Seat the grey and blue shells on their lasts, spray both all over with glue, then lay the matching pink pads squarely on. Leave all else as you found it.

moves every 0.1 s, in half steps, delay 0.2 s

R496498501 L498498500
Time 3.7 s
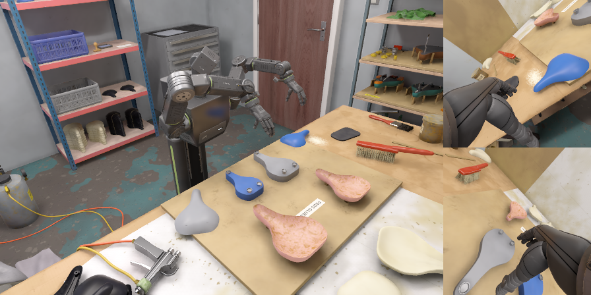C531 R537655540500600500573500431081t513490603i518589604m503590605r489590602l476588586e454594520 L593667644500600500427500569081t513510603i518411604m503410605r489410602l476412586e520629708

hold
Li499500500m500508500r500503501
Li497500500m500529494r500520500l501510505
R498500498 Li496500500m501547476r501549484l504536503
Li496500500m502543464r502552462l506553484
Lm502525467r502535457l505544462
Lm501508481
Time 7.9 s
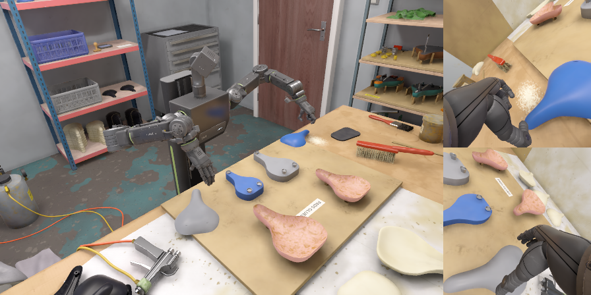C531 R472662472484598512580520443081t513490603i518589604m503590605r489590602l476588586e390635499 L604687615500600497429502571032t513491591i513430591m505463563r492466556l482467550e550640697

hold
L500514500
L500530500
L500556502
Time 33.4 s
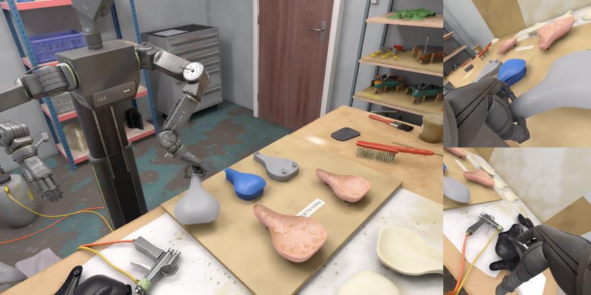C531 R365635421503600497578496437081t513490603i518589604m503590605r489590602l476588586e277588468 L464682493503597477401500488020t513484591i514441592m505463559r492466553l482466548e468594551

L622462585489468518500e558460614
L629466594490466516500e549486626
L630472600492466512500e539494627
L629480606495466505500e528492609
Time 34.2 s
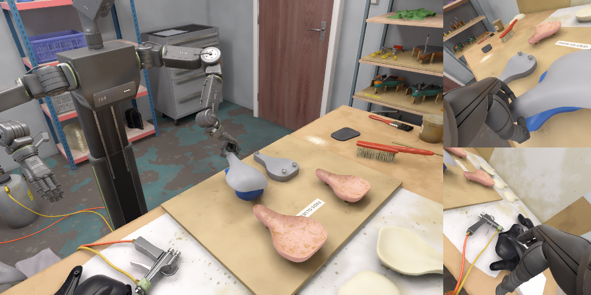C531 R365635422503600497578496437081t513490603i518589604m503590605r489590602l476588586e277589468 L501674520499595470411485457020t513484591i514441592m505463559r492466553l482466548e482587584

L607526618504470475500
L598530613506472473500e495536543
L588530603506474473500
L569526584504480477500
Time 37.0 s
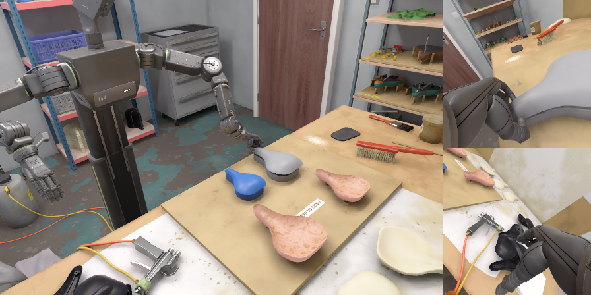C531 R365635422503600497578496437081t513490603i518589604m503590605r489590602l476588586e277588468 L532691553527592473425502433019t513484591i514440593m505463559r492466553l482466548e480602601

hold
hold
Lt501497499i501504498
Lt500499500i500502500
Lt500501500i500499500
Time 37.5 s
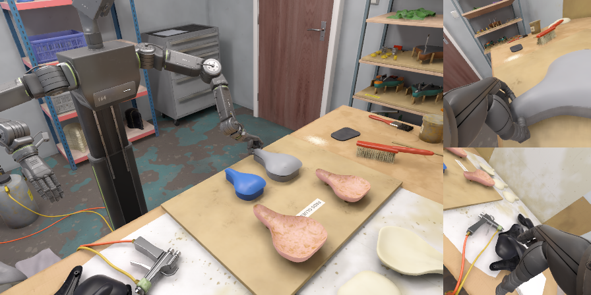C531 R365635422503600497578496437081t513490603i518589604m503590605r489590602l476588586e277588468 L532693553527592473425502434019t513484591i514440592m505463559r492466553l482466548e479604601

Lt500502500
Lt500502500i500498500
Lt500503500i500497500
Lt499505499i499492499
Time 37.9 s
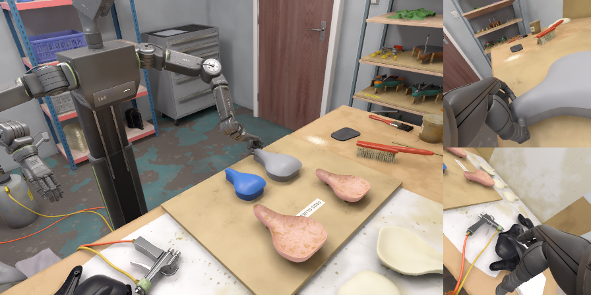C531 R365635422503600497578496437081t513490603i518589604m503590605r489590602l476588586e277588468 L532692553527592472425502434021t513485592i514439593m505464559r492466553l482466548e479604601

Lt500506500i499492499m500500502r500500501l500500501
Lt499503499r500500502
Lt500501500m500500503l500501502
Lm500499503l500500501
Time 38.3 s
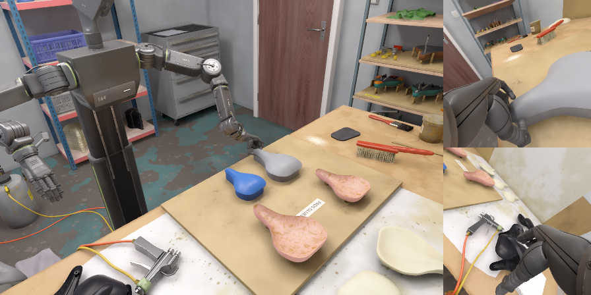C531 R365635422503600497578496437081t513490603i518589604m503590605r489590602l476588586e277588468 L532692553527592472425502434029t512490591i513433592m505464559r492466553l482466548e479604601

L500494502m500499504r500500501
L500482502i500501500l501500501
L500460502m500499503
L498436500
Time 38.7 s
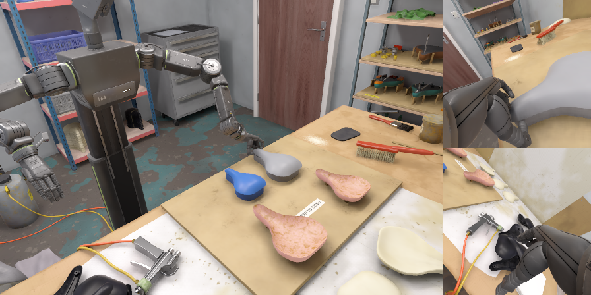C531 R365635422503600497578496437081t513490603i518589604m503590605r489590602l476588586e277588468 L531692553527592472425502434032t512491591i513430592m505463561r492466555l482467549e480604601

L498418502m500500499
L498410502m500501498
L498422502
L500440502e505468515
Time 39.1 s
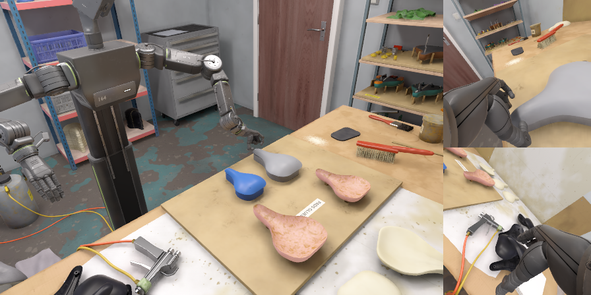C531 R365635422503600497578496437081t513490603i518589604m503590605r489590602l476588586e277588468 L532684553527592472425502434032t512491591i513431592m505463564r492466556l482467550e480600606

L500464502e503478508
hold
hold
hold
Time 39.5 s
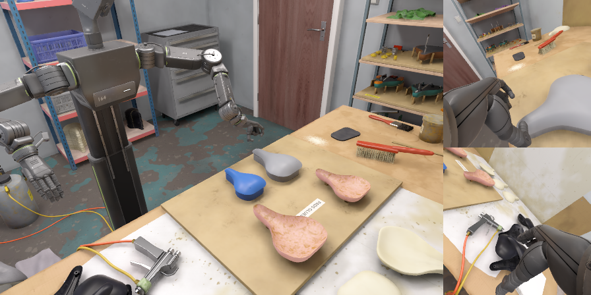C531 R365635422503600497578496437081t513490603i518589604m503590605r489590602l476588586e277588468 L532673553527592472425502434031t512491591i513431592m505464562r492466556l482467550e481594610

hold
hold
B502506500
B506515500
B510526500
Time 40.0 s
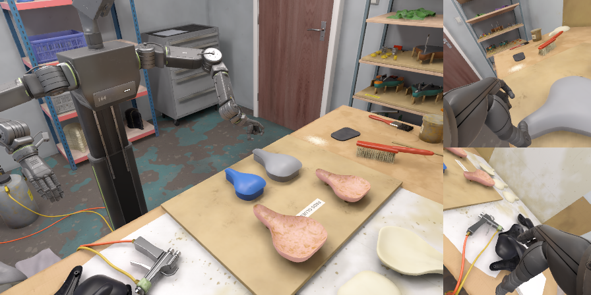C531 R365635422503600497578496437081t513490603i518589604m503590605r489590602l476588586e277588468 L532673553527592472425502434031t512491591i513431592m505464562r492466556l482467550e481593610

B514536500
L507506507 B517546500
B520552500
B522557500
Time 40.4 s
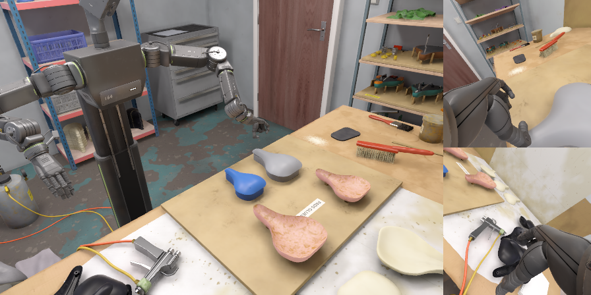C531 R374635426503600497578496437081t513490603i518589604m503590605r489590602l476588586e287588473 L541672557528592472425503434031t512491591i513431592m505464562r492466556l482467550e491594614

B523560499
B524561499
B523560500
B522557500
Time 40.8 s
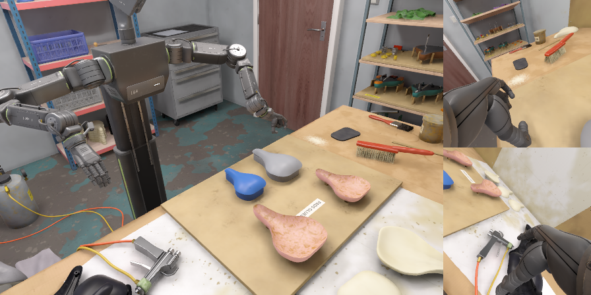C531 R398635438503600497578496437081t513490603i518589604m503590605r489590602l476588586e310588484 L565673569527592472425502434031t512491591i513431592m505464562r492466556l482467550e514594626

B520552500
B517546500
B514537500
B511527500
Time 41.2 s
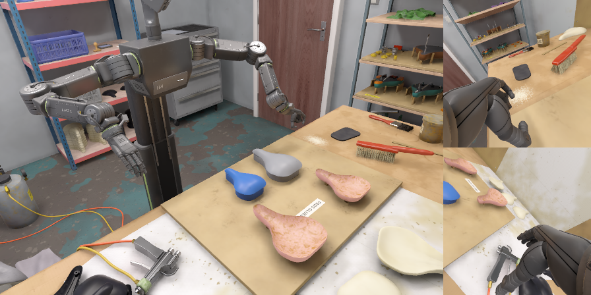C531 R423635449503600497578496437081t513490603i518589604m503590605r489590602l476588586e334588496 L589673580527592472425502434031t512491591i513431592m505464562r492466556l482467550e538593637

B507517500
hold
hold
hold
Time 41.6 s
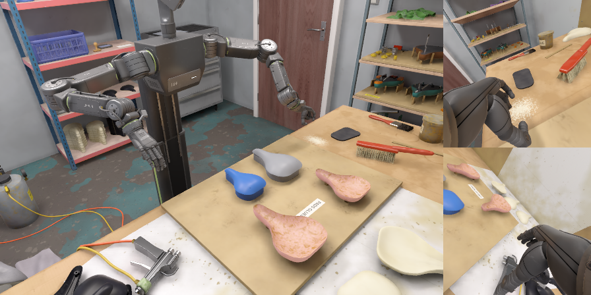C531 R435635455503600497578496437081t513490603i518589604m503590605r489590602l476588586e346588502 L602673586527592472425502434031t512491591i513431592m505464562r492466556l482467550e551593643

hold
hold
hold
hold
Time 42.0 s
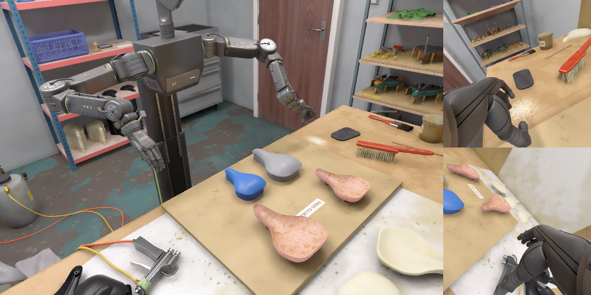C531 R433635455503600497578496437081t513490603i518589604m503590605r489590602l476588586e346588502 L601672586528592472425502434031t512491591i513431592m505464562r492466556l482467550e551593643

hold
hold
hold
Rr500498500
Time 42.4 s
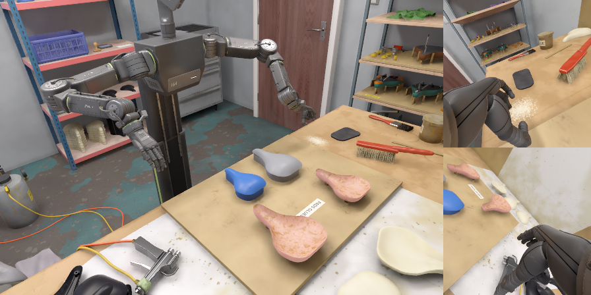C531 R435635455503600497578496437081t513490603i518589604m503590605r489590602l476588586e346588502 L601673586527592472425502434031t512491591i513431592m505464562r492466556l482467550e551594643

Ri501500500m501500500r500479500l501492504
Ri502500500r501453487l503466504
Rm502500500r502449465l506447487
Rr502466454l505455465
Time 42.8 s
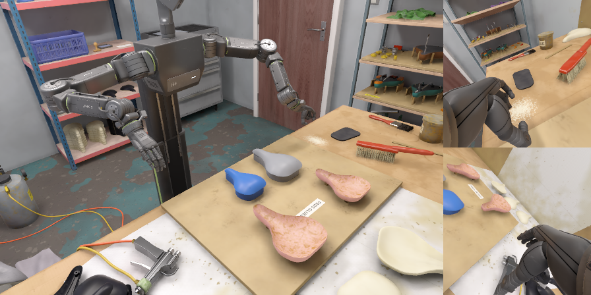C531 R434635455503600497578496437081t513490603i518589604m503590605r489585603l477587586e346588502 L601673586527592472425502434031t512491591i513431592m505464562r492466556l482467550e551594643

Rr501489468l503477462
Rr501499485l500497475
Rl500500493
R500500500r500500498l501500498
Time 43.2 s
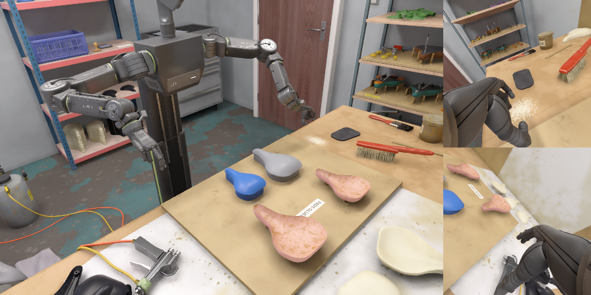C531 R434635455503600497578496437081t513490603i520589604m505590605r491534560l482532560e346588502 L601673586527592472425502434031t512491591i513431592m505464562r492466556l482467550e551594643

R505508491500504502500r500500498l501500498
R508522476499512504500l500500498
R517542455499524506500
R521562434497534509500
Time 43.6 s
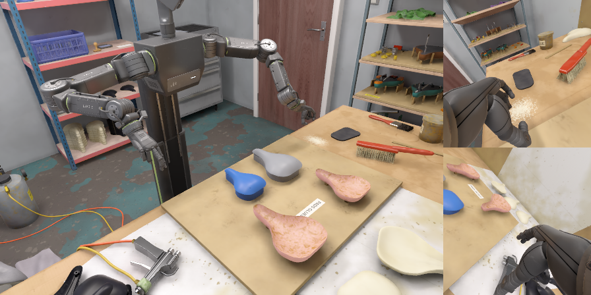C531 R435635455503600497577496437081t513489603i520589604m505590605r492534556l482532552e346588501 L601673586527592472425502434031t512491591i513431592m505464562r492466556l482467550e551594643

R523578417495546509500
R519588410493556509500e597472425 Le500500498
R512590411491564506500e601488435
R504588416488570502500e598508443 Le500500500
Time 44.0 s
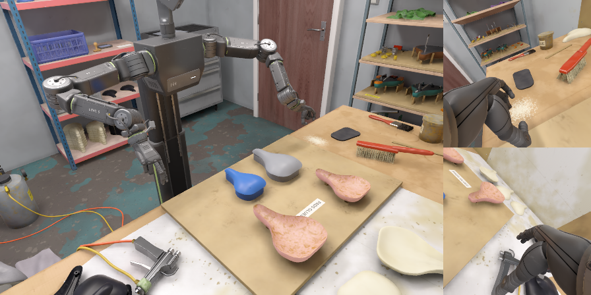C531 R437644445498600497566499425081t513489603i520589604m505590605r492534555l482532550e355583493 L601673586527592472425502434031t512491591i513431592m505464562r492466556l482467550e551594643

R495582424488572498500
R488578429487572496500
R483574434487572494500
R479570437487572494500
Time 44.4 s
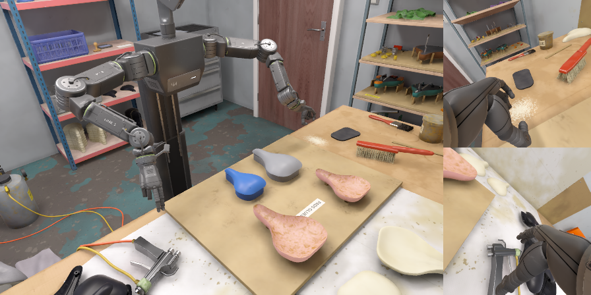C531 R438658431493600494535497406081t513489603i520589604m505590605r492534555l482532550e370582483 L601673586527592472425502434031t512491591i513431592m505464562r492466556l482467550e551594643

R478568441487572494500
R476564443489572494500
R475558447489568494500
R476552455491560493500e580542493
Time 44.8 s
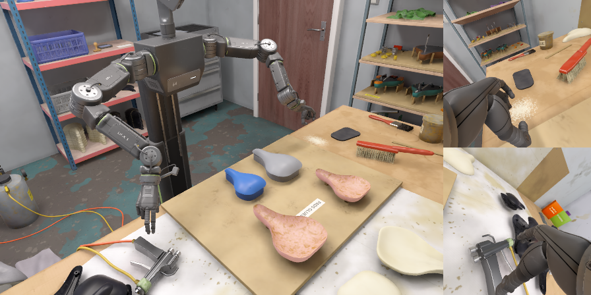C531 R436670420494599491496491400081t513489603i520589604m505590605r492534555l482532550e383587478 L601673586527592472425502434031t512491591i513431592m505464562r492466556l482467550e551593643

R482540466493546493500
R486526478493534495500
R492514487
hold
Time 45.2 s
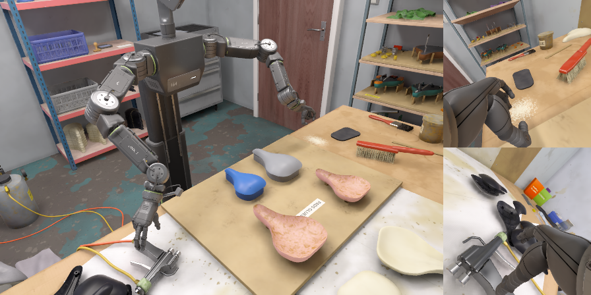C531 R432679412494599489463487408081t513489603i520589604m505590605r492534555l482532550e395594477 L601673586527592472425502434031t512491591i513431592m505464562r492466556l482467550e551593643

hold
hold
hold
R500514502
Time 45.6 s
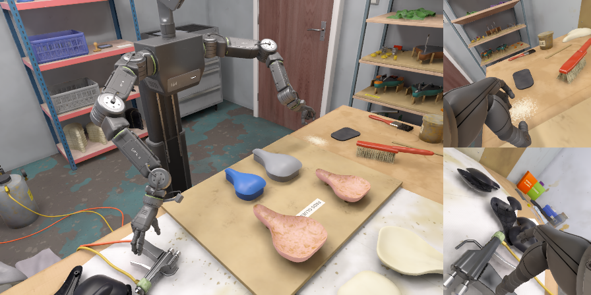C531 R431681410494599487455486412081t513489603i520589604m505590605r492534555l482532550e398596477 L601673586527592472425502434031t512491591i513431592m505464562r492466556l482467550e551593643

R500532502
R502562502
R504584501
R502590502
R503582504500500500500
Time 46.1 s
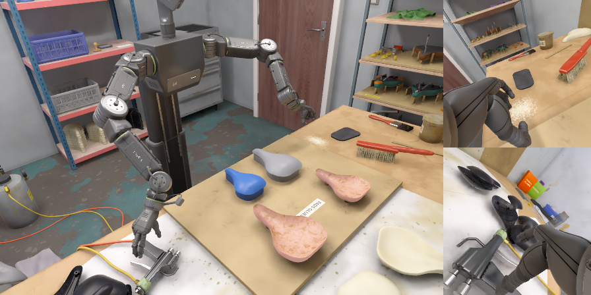C531 R432686410494599487455486412081t513489603i520589604m505590605r492534555l482532550e400599477 L601673586527592472425502434031t512491591i513431592m505464562r492466556l482467550e551593643

R499560504
R499536504
R498516502
R498506502
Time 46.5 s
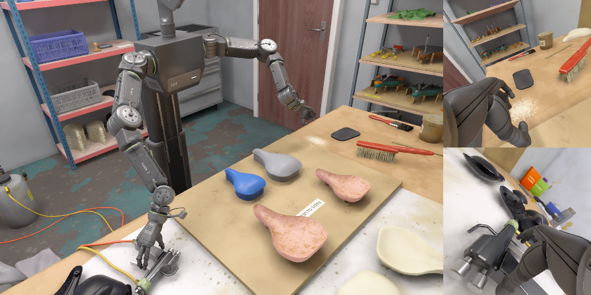C531 R432698410494599488455486412081t513489603i520589604m505590605r492534555l482532550e409609481 L601673586527592472425502434031t512491591i513431592m505464562r492466556l482467550e551593643

hold
hold
hold
Rt500503501i500495501m500497500
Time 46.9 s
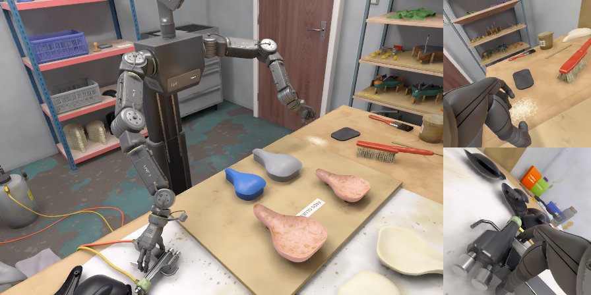C531 R432702410494599488455486412081t513489603i520589604m505590605r492534555l482532550e410612482 L601673586527592472425502434031t512491591i513431592m505464562r492466556l482467550e551593643

R498498502t500505501i500492501m500495500
Rm500495500
Rt500499500i500499501m500495500
Rm500495500
Rm500495500
Rt500508502i500497501m500499500
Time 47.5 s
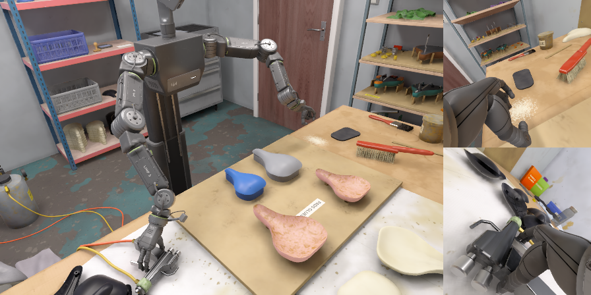C531 R432702410494599488455486412080t513492604i520585605m505584605r492534555l482532550e410612482 L601673586527592472425502434031t512491591i513431592m505464562r492466556l482467550e551593643

Rt500518503i500494501m500496500r500500499l501501498
Rt500525503i500490502m500492500r500500497
Rt500523502i499488502m500489500
Ri499486502m500487500l500500498
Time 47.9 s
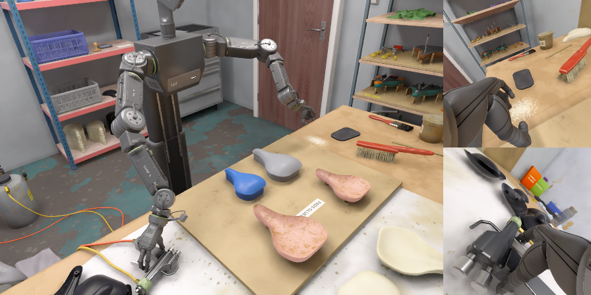C531 R432702410494599487455486412078t513493604i520586606m505583605r492534555l482532550e410612482 L601673586527592472425502434031t512491591i513431592m505464562r492466556l482467550e551593643

Rr500500498l500500498
Rm500490500r500500498
Rt501519501m500492500r500500498l501500498
hold
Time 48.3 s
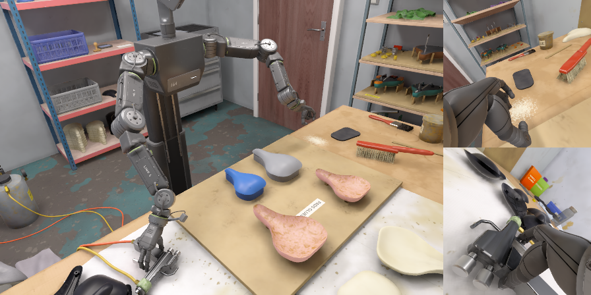C531 R432702410494599487455486412070t513498605i519583606m505579605r492534552l482533547e410612482 L601673586527592472425502434031t512491591i513431592m505464562r492466556l482467550e551593643

Rr500500498l500500498
hold
R498496502
R498494502t500518501i500490502r500501498l500501498
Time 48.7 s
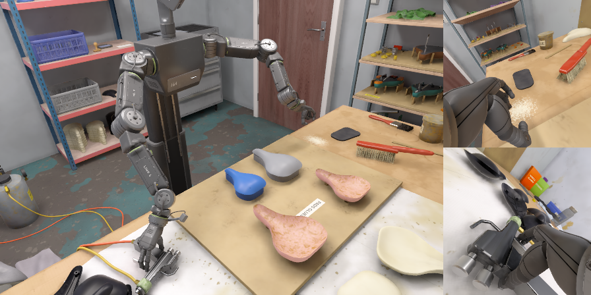C531 R432702410494599487455486412070t513498605i519582606m505579606r492534550l483533546e410612482 L601673586527592472425502434031t512491591i513431592m505464562r492466556l482467550e551593643

R498488502
R498480502
R498474502
R498470502t500517501r499501499l500501500e492474489
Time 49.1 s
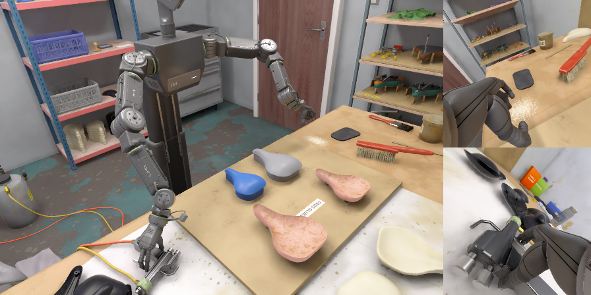C531 R432701410494599488455486412071t513498605i520583606m505579606r492535548l482534543e410611482 L601673586527592472425502434031t512491591i513431592m505464562r492466556l482467550e551593643

R498470502
R500472502
R500480502
Rt502517501r500501500
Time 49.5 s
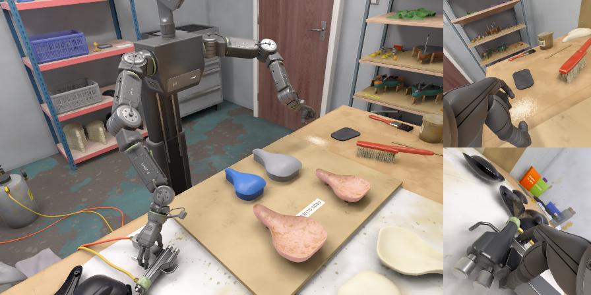C531 R432698410494599488455486412071t512498605i520583606m505580606r491535547l482535543e408608480 L601673586527592472425502434031t512491591i513431592m505464562r492466556l482467550e551593643

hold
R499494504
hold
hold
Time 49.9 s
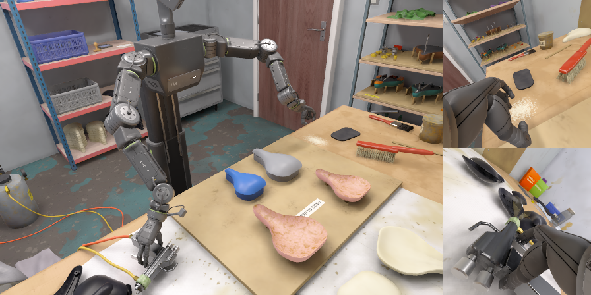C531 R432696410494599488455486412071t512498605i520583606m505580606r491536547l482535543e407606480 L601673586527592472425502434031t512491591i513431592m505464562r492466556l482467550e551593643

R498490502
R498486502
R498476502
R498466502
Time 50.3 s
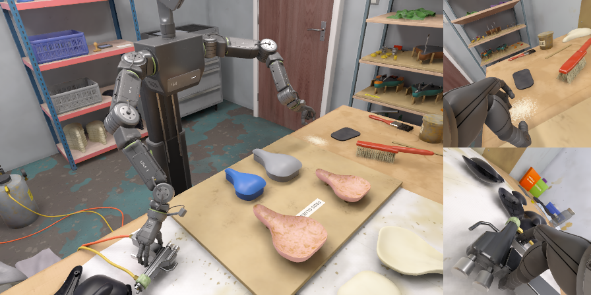C531 R432696410494599488455486412071t512498605i520583606m506579606r491536547l482535543e407606479 L601673586527592472425502434031t512491591i513431592m505464562r492466556l482467550e551593643

R501456504
R501450504
R508448511502500498500
R515450518505500495500
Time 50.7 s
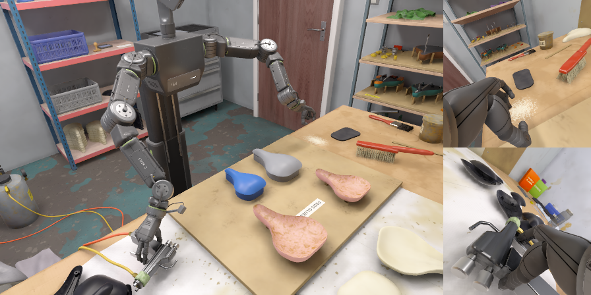C531 R432692410494599488455486412071t512497605i520583606m506579606r491536547l482535543e404603478 L601673586527592472425502434031t512491591i513431592m505464562r492466556l482467550e551593643

R532452531508500488500
R542454544512500484500
R556456554513500480500e483466495
R563458561515500479500
